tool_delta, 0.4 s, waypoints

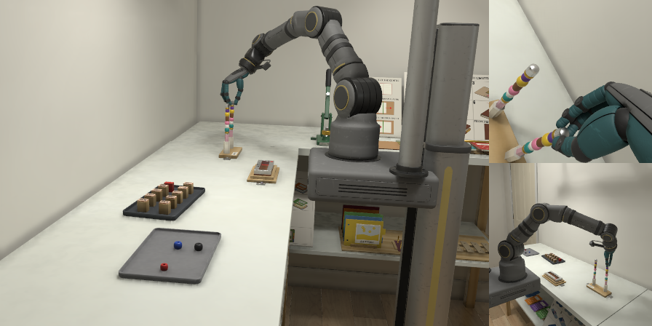R -35 202 1756, 0 100 0, -96 0 -27, 7, tips 13 29 104, 20 49 105, 6 48 105. Base. Camera 1174, 1 23 97, 100 -3 0

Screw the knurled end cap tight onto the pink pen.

R502501500500500602493t501511496i499494498m499496498 B500501500
